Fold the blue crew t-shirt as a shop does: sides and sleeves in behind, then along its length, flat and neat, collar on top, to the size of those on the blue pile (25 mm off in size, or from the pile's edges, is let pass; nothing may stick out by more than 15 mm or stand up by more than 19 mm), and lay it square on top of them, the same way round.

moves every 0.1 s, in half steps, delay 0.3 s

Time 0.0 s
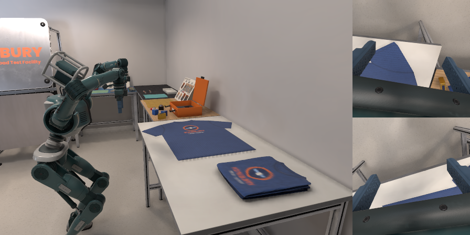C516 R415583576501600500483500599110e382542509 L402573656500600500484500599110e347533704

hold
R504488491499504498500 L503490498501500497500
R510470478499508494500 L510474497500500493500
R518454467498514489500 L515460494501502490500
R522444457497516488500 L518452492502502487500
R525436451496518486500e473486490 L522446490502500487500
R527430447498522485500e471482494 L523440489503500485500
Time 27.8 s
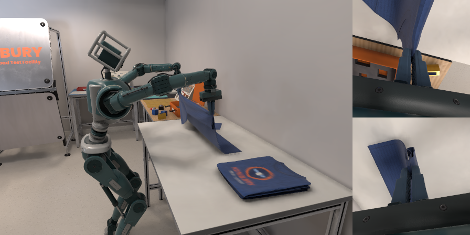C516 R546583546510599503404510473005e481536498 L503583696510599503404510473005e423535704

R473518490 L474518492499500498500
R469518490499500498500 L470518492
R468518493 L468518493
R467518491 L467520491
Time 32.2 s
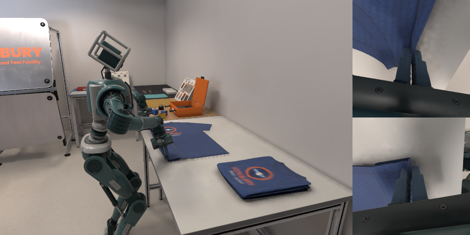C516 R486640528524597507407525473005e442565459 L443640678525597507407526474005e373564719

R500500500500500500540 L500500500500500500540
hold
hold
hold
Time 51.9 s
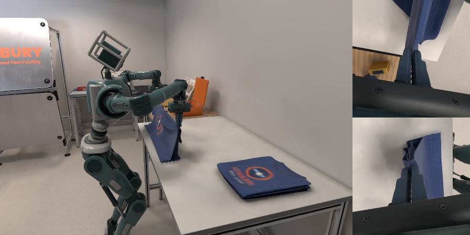C516 R503597533496600498404496472004e463551471 L459597683497600499404497473004e395550719

R530526508 L528528509499500505500
R530528508499500503500 L529528511498500504500
R530528508499500503500 L529528511499500503500
R530528508498500504500 L530528508500500504500e530496492
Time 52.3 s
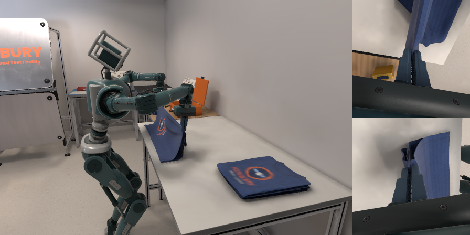C516 R509602535493600498404493472004e467551475 L465602685494600498404493473004e400550718

R530528508498500504500 L530526508
R530528508499500503500 L528526509499500503500
R527528507500500504500 L526528508498500504500
R527526507 L526528508500500504500
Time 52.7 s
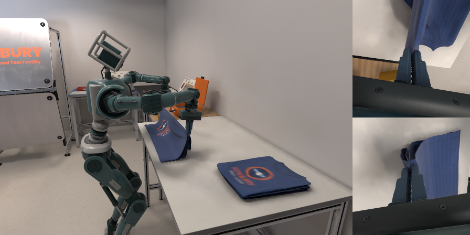C516 R516609537490599497404489472004e474551480 L472608687490599497404490473004e408550716

R527526507498500504500e519498524 L526526508500500504500
R525526507498500504500 L526526508499500503500
R525524507498500504500 L526526508499500503500
R525526507498500504500 L526526508500500504500
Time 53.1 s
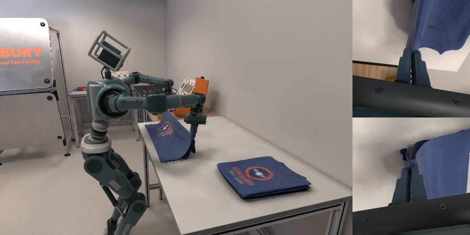C516 R522614538488599497405487472004e477553484 L477614688487599496405487473004e413551715

R526526506499500503500 L525526507499500505500
R525528507500500504500 L525526507
R525526507499500505500 L525526507499500503500
R525526507 L526526508500500504500
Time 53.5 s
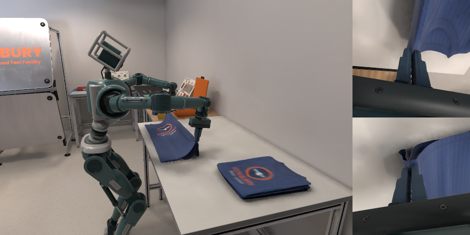C516 R528620540484599495405483473004e482554491 L484620690484599495405483473004e421554711

R525526507499500503500 L524526509500500504500
R525526507498500504500 L523526508499500503500
R523526508498500504500 L523526508499500503500
R524526505498500504500 L523526508500500504500
